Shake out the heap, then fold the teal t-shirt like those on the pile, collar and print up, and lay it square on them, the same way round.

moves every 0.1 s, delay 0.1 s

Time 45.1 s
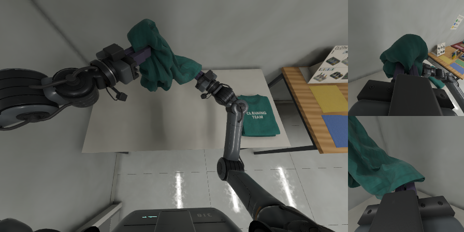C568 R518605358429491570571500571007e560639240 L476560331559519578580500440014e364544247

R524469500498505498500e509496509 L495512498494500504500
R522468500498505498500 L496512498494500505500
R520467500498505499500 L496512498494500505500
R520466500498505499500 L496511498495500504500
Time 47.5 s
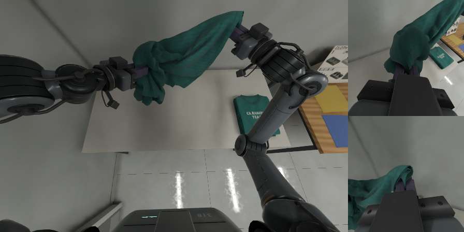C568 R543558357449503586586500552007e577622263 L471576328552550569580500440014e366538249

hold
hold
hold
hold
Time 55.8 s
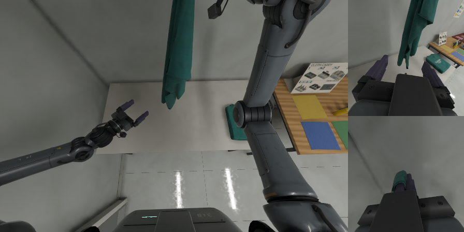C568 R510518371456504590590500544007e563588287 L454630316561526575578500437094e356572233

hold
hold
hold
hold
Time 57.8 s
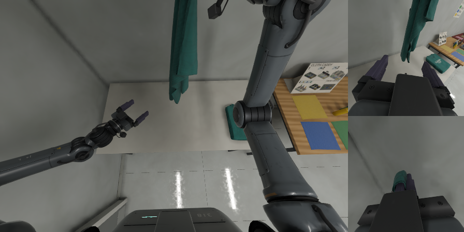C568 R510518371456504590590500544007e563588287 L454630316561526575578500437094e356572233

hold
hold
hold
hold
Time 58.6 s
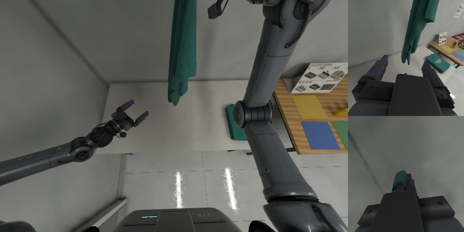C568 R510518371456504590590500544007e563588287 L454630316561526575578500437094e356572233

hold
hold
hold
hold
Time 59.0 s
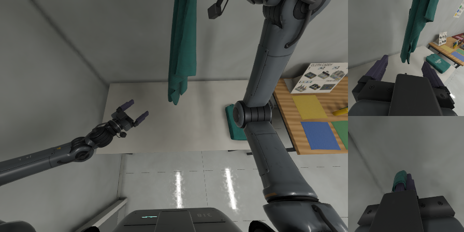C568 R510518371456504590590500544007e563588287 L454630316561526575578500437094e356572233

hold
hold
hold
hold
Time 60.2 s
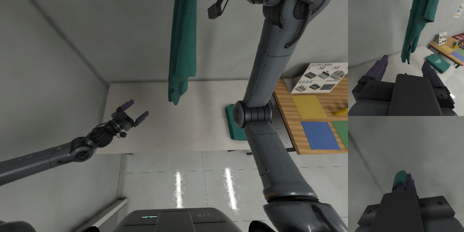C568 R510518371456504590590500544007e563588287 L454630316561526575578500437094e356572233

hold
hold
hold
hold
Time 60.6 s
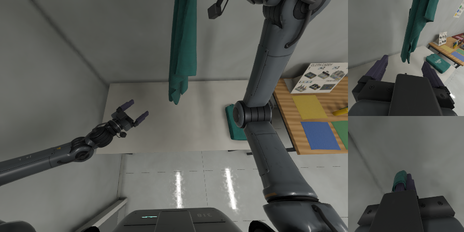C568 R510518371456504590590500544007e563588287 L454630316561526575578500437094e356572233

hold
hold
hold
hold
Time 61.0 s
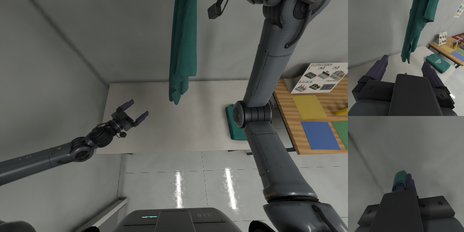C568 R510518371456504590590500544007e563588287 L454630316561526575578500437094e356572233

hold
hold
hold
L502495505501503499496
L505489510501506498489
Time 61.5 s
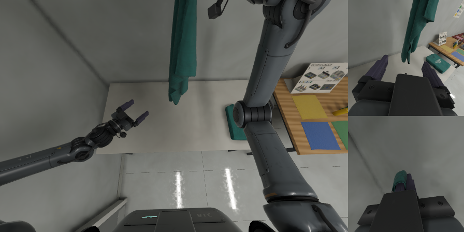C568 R510518371456504590590500544007e563588287 L454629316561526575577500437094e356572233

L508484515502509497500
L511481519503512496482
L515480520503513496500
L517479520503513496490
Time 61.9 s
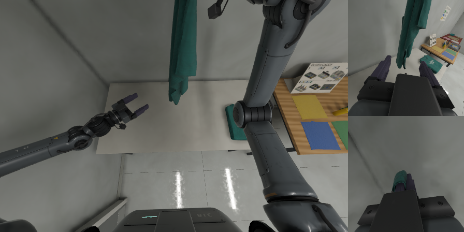C568 R510518371456504590590500544007e563588287 L459622323573520565567499426076e357570236

L519481519502513496500
L520482519502513496493
L522483519503513496500
L523485518503513496493
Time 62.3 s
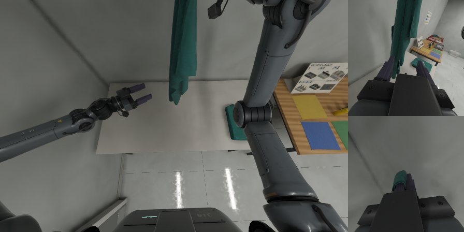C568 R510518371456504590590500544007e563588287 L467614331586513550551498414062e361569246

L524486518503513496500
L525487517503513496494
L526488517503513496500
L527489517502513496497
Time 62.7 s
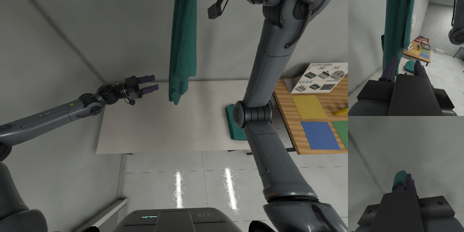C568 R510518371456504590590500544007e563588287 L478608339595505532532500405049e370570258

L527491515501512497500
L526493513501510498500
L521495510500507498500
L514497506500505499500e517502513
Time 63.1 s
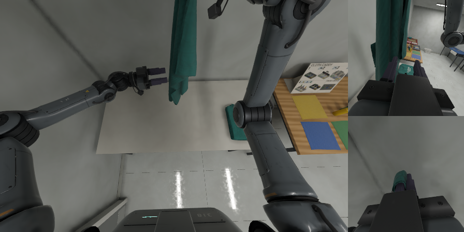C568 R510518371456504590590500544007e563588287 L490604345599501515515500401046e382573270

L507499502e509499507
Le503499502
L500501500500500500500
hold
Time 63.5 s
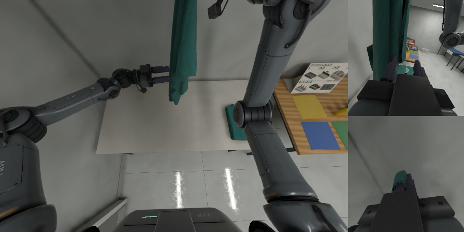C568 R510518371456504590590500544007e563588287 L493604346599500512512500401046e386574273

hold
hold
L502499503
L506499506
L511500507
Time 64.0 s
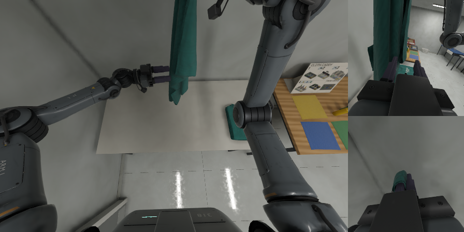C568 R510518371456504590590500544007e563588287 L493604347599500512512500401046e387574273

L514500508
L517500506
L518500504
L518501503
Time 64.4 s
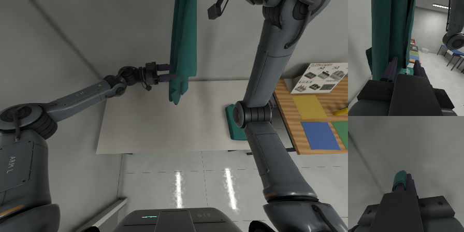C568 R510518371456504590590500544007e563588287 L500604350599500512512500401046e392575276

L517501502
L516501501
L515501501
L511500501
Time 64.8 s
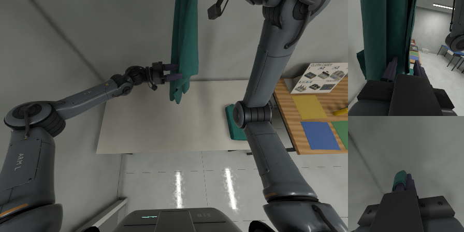C568 R510518371456504590590500544007e563588287 L507604350599500512512500401046e396576279

L507500500
L503500500
hold
hold
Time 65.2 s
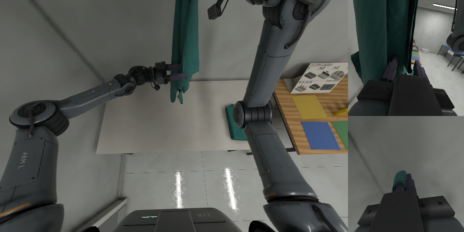C568 R510518371456504590590500544007e563588287 L510604350599500512512500401046e399577280

L500500500
hold
L500500500500500500490
L500500498
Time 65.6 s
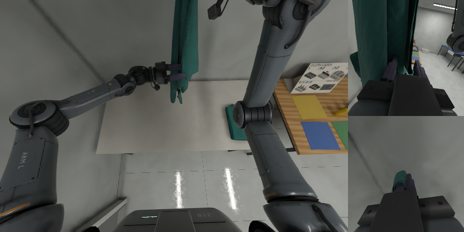C568 R510518371456504590590500544007e563588287 L510604350599500512512500401046e399577280

L501501495500500500490
L502501494500500500490
L502501495500500500490e500496501
L503501497500500500490e500496501
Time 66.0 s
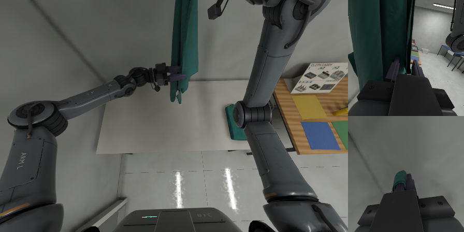C568 R510518371456504590590500544007e563588287 L510605348599500512512500401036e398577279

L506500498500500500490
L505500499
L503500500
L501500501
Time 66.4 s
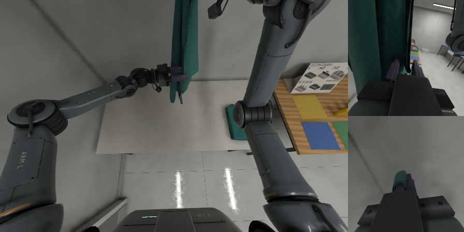C568 R510518371456504590590500544007e563588287 L512605348599500512512500401034e399576280

L501500501500500500490
L500500500500500500490
L500500500500500500490
L500500500500500500490
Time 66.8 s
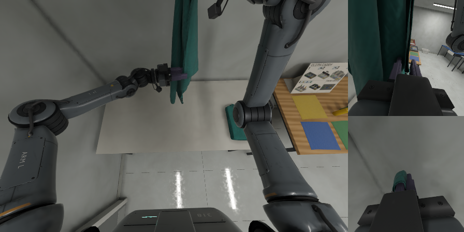C568 R510518371456504590590500544007e563588287 L513605348599500512512500401019e399576280

L500500500500500500492
L500500500500500500492
L500500500500500500493
L500500500500500500495
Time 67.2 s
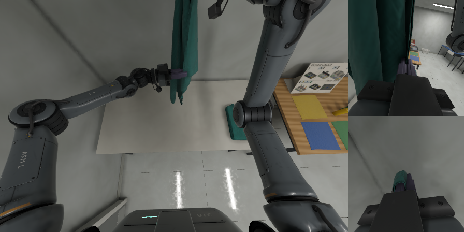C568 R510518371456504590590500544007e563588287 L513605348599500512512500401006e399576280

hold
hold
hold
hold
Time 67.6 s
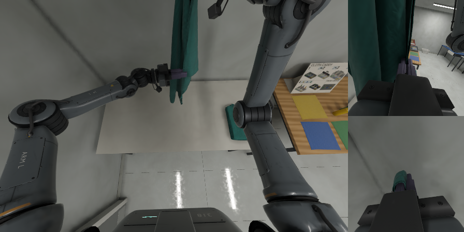C568 R510518371456504590590500544007e563588287 L513605348599500512512500401003e399576280

hold
hold
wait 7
R503503499 L495499499500500501500
R507506499499499500500 L488499498499500502500
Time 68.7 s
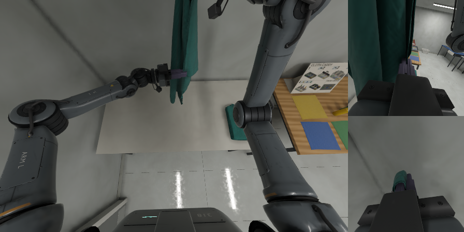C568 R510518371456504590590500544007e563588287 L512605348599500512512500401003e399576280

R511509498498497499500 L480498497499499504500
R513512498497497498500 L476497496499499505500
R513514497497497498500 L474497497499499506500
R514515497497497499500 L474497497499499507500
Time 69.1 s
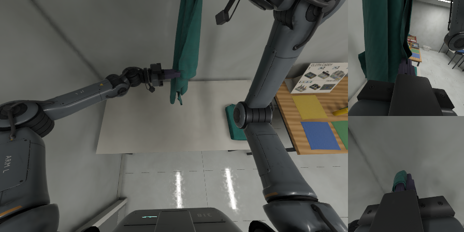C568 R515523369453507588588499547007e564589287 L503604346599506513514500401003e392572277

R515516497497496499500 L474496497499499507500e481481489
R514517497497496498500 L474495497499499506500e482481489
R515518496496496498500e516503497 L474495497499498506500e484480488
R515519496496496498500e524501496 L474494498498498507500
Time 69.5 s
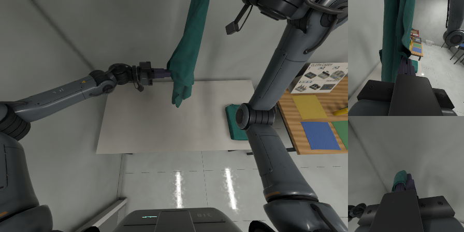C568 R521530368448512585585499552007e568591286 L492602345597516515516500401003e384564272

R515520496496496498500e529502494 L475493498498499508500
R514521495496496498500e529502493 L477492499499499508500
R514523495496495497500e529503491 L479492500499498508500
R514523495496495497500e529502490 L480491500498498508500
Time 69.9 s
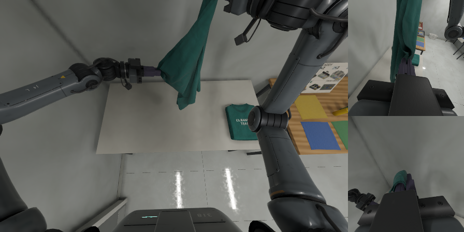C568 R528539366444519581582500557007e579592283 L481599345594528518518500402003e378555267

R513523494496494497500e527501490 L482490500498498508500
R512524494496494496500e527500489 L483490501498498508500
R512525495496494496500e527499488 L484489502498499508500
R511525494496495496500e526498488 L484488502498499508500
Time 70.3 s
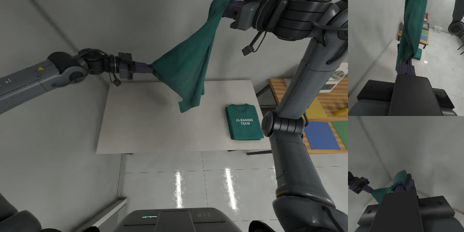C568 R534550363439527574577499564007e591593278 L473595345590539519521500402003e375548263

R511525494496495496500e524498488 L485488503498498508500
R510524494496494496500e523497488 L487487503498498507500
R510525494496494496500e522495488 L488486504498498507500
R510526494496495496500e521496487 L489486504498498508500
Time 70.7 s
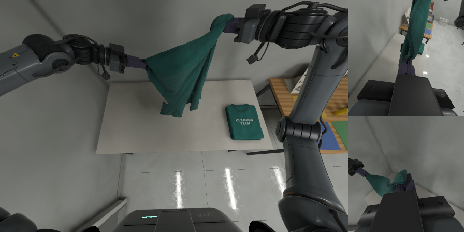C568 R538561360435535567571499570007e602592273 L467589346584550520524499403003e375540261

R509526494496495497500e519496487 L490486505498499508500
R508525494496495497500e518495488 L491486505498499507500
R507523494496495497500e517493489 L493486505499498506500
R507521495497496497500e515493490 L495487504499498506500
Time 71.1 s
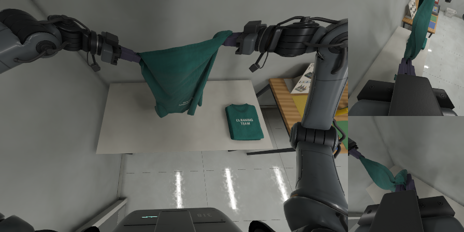C568 R542573358432543560566500575007e611591267 L462583348578559521526500403003e377532260

R505516496498497498500e511495492 L496490503499499504500
R503511497498498498500e507496495 L497494503499500503500
R502505499499499499500e504497498 L499497502
hold
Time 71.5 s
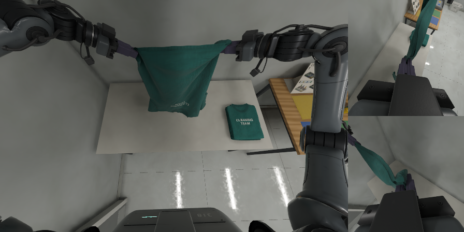C568 R544579356431547556563500578007e616588263 L461579350574564521527500404003e380527260

R500500500
hold
hold
hold
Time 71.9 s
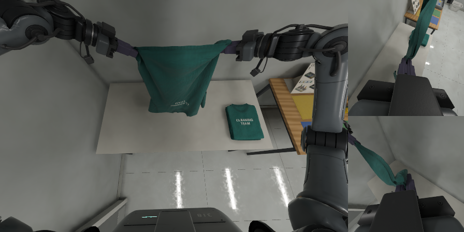C568 R544579356431547556563500578007e616588263 L461579350574564521527500404003e380527260

L500500500500499500500
hold
hold
hold
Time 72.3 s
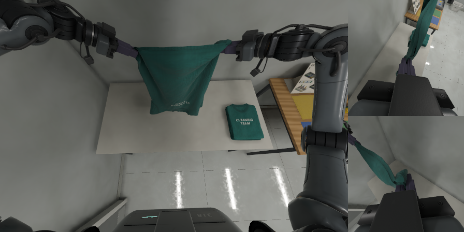C568 R544579356431547556563500578007e616588263 L461579350574564521528500404003e380527260

hold
hold
hold
hold
